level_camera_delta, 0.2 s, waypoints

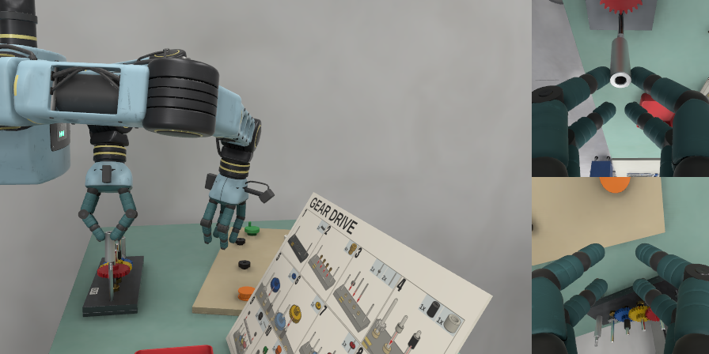R -83 286 888, -17 98 6, -33 0 -94, 26, tips 19 -21 132, 19 21 131, -19 20 131, -19 -21 131. L -285 260 806, 6 96 -29, 98 1 21, 14, tips 19 15 131, 19 -15 131, -19 -12 130, -19 12 130. Base. Camera 424, 1 17 98, 100 -3 0

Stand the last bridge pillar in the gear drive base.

R500500500500500500501t500500500i500501500m500500500r500500500 L500504500501500500486t500498500i500504499m500501500r500499500 B500500500
